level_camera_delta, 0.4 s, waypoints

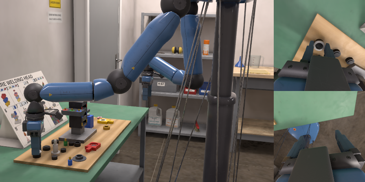R 70 425 1847, 0 100 0, 24 0 97, 94. L -375 493 1177, 0 100 0, -15 0 99, 35. Base. Camera 1395, 1 21 98, 100 -3 0

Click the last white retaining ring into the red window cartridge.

R500500500500500500500 L526449514500501499496 B500500500
